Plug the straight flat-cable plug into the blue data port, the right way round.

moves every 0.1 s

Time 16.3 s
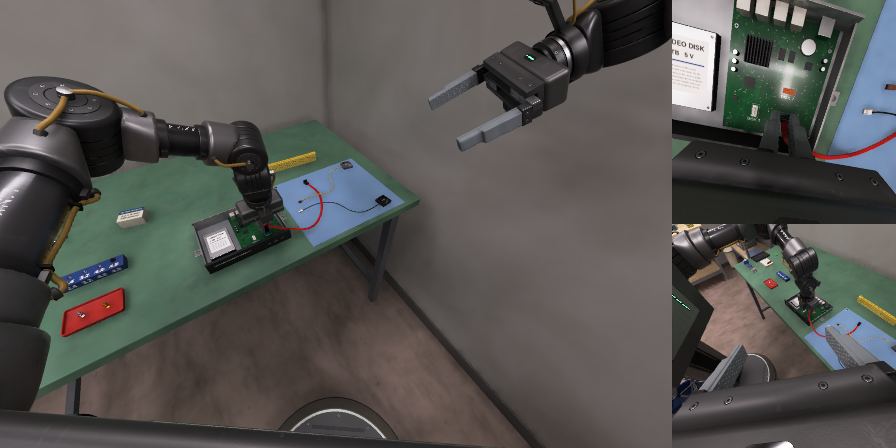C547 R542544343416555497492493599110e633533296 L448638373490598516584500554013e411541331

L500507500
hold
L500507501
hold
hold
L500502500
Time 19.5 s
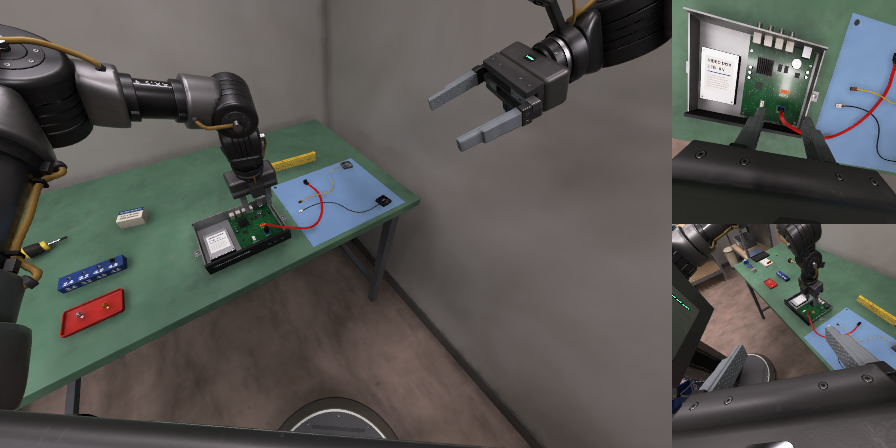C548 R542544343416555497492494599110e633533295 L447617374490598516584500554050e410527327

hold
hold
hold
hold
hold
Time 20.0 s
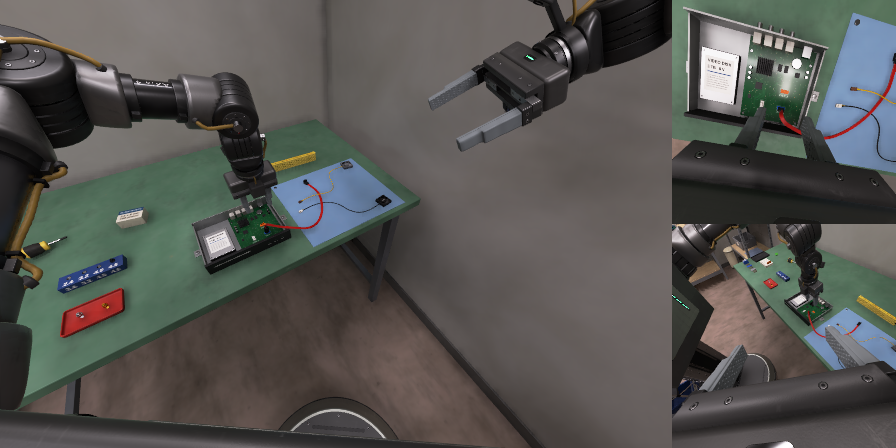C547 R542544343416555497492494599110e633533295 L447617374490598516584500554050e410527327

hold
hold
hold
hold
hold
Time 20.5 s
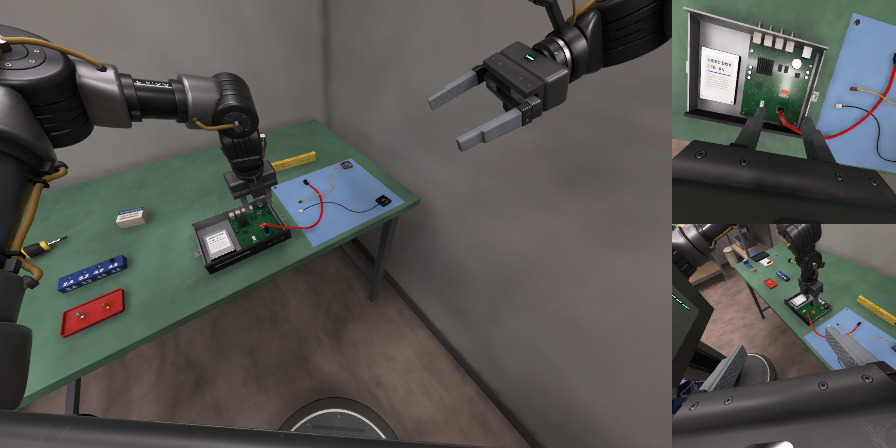C547 R542544343416555497492494599110e633533295 L447617374490598516584500554050e410527327

done
